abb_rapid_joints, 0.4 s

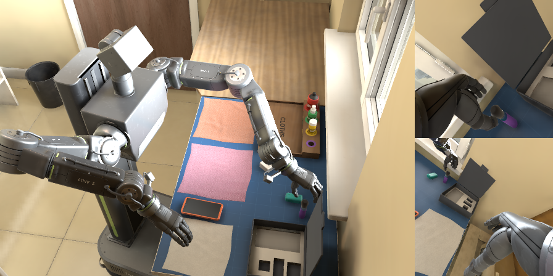R joints 21 137 -21 136 105 -32 35, 381 -346 227, 0 0 -100, 100 0 0, 81, tips 13 -10 103, 18 89 104, 3 90 105, -11 90 102, -24 88 86. L joints 99 7 -111 66 59 -53 74, 691 -23 118, 20 -1 -98, -98 7 -20, 49, tips 12 -8 105, 18 -71 106, 3 -70 106, -10 -70 102, -23 -72 92. Torso joints 619. Base. Camera 745 -858 1247, -29 62 -72, 92 38 -5
T_ROB_R: MoveAbsJ [20.8,137.3,-21.3,135.8,105.2,-31.6,34.8], vmax, fine, tool0;
T_ROB_R: g_MoveTo 80.6;
T_ROB_R: Set_thumb [12.5,-10.3,103.3];
T_ROB_R: Set_index [17.8,89.0,104.3];
T_ROB_R: Set_middle [3.3,89.6,105.3];
T_ROB_R: Set_ring [-10.6,89.9,102.2];
T_ROB_R: Set_little [-23.7,87.8,85.8];
T_ROB_L: MoveAbsJ [98.9,6.5,-110.7,65.7,58.7,-52.6,73.9], vmax, fine, tool0;
T_ROB_L: g_MoveTo 49.4;
T_ROB_L: Set_thumb [12.2,-8.4,104.5];
T_ROB_L: Set_index [17.8,-70.6,105.8];
T_ROB_L: Set_middle [3.2,-70.1,105.8];
T_ROB_L: Set_ring [-10.2,-70.2,102.2];
T_ROB_L: Set_little [-22.8,-72.3,92.0];
Set_torso [618.5];
Set_base [0.0,0.0,0.0];

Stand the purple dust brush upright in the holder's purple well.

T_ROB_R: MoveAbsJ [20.7,137.2,-21.3,135.7,105.2,-31.6,34.8], vmax, fine, tool0;
T_ROB_L: MoveAbsJ [96.7,6.2,-111.5,64.9,56.5,-51.2,75.4], vmax, fine, tool0;
T_ROB_L: Set_thumb [12.3,-8.8,104.6];
T_ROB_L: Set_index [17.8,-70.7,105.8];
T_ROB_L: Set_middle [3.2,-70.2,105.8];
T_ROB_L: Set_ring [-10.2,-70.3,102.2];
T_ROB_L: Set_little [-22.5,-71.8,91.3];
Set_base [0.1,0.1,0.0];
